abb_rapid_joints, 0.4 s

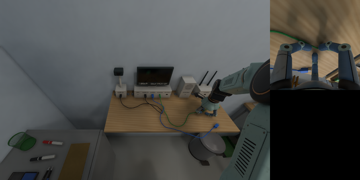R joints 28 26 102 1 37 51, 443 -258 3, 8 -10 -99, 17 -98 11, 21, tips 0 -18 132, 16 9 133, -17 9 133. Torso joints 268. Base. Head 0 44. Camera 55 210 591, 72 0 -70, 0 -100 0
MoveAbsJ [28.1,26.2,102.2,1.5,37.4,51.1], vmax, fine, tool0;
g_MoveTo 21.5;
Set_thumb [0.0,-18.0,132.3];
Set_index [16.5,9.5,132.8];
Set_middle [-16.7,9.4,132.9];
Set_torso [267.9];
Set_base [0.0,0.0,0.0];
Set_head [0.1,44.1];

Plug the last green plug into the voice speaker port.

MoveAbsJ [25.4,22.7,106.0,0.3,37.3,54.6], vmax, fine, tool0;
g_MoveTo 25.0;
Set_thumb [0.0,-23.4,136.0];
Set_index [16.7,9.6,132.9];
Set_middle [-16.5,9.3,132.8];
